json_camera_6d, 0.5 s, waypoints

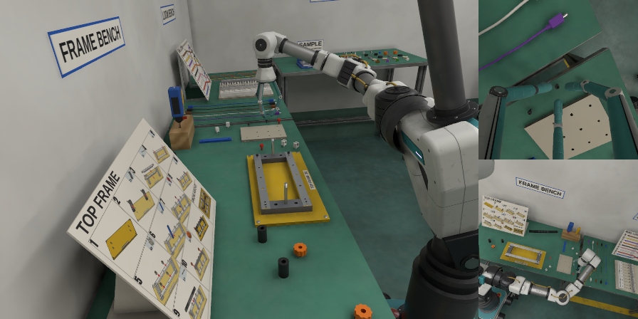R 118 -195 1397, 7 88 46, 52 36 -77, 26, tips 0 -19 199, 17 10 199, -17 10 199. Base. Camera 510, -7 -89 -46
{"arm": {"position": [0.118, -0.195, 1.397], "rotation": [0.850, -0.296, 0.435, 0.521, 0.365, -0.771], "gripper": 0.026, "thumb": [0.000, -0.019, 0.199], "index": [0.017, 0.010, 0.199], "middle": [-0.017, 0.010, 0.199]}, "base": [0.000, 0.000, 0.000]}

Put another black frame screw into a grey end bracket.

{"arm": {"position": [0.118, -0.173, 1.411], "rotation": [0.850, -0.296, 0.435, 0.521, 0.364, -0.772], "gripper": 0.026, "thumb": [0.000, -0.019, 0.199], "index": [0.016, 0.010, 0.199], "middle": [-0.017, 0.010, 0.199]}, "base": [0.000, 0.000, 0.000]}
